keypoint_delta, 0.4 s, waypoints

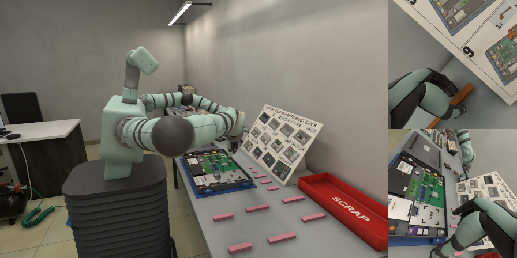R 141 372 752, 0 100 1, 35 -1 94, 51, tips 13 -4 105, 13 84 106, 5 37 63. L 305 513 1248, 0 100 1, -97 1 -24, 26, tips 13 -20 104, 18 -59 105, 4 -59 105. Base. Camera 534, -1 32 95, 100 3 0

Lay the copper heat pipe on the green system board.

R501500501501501504497501496t500504496i500494495m500500501 L501500499508500502491501499t500495500i500504500m500504500 B500500500
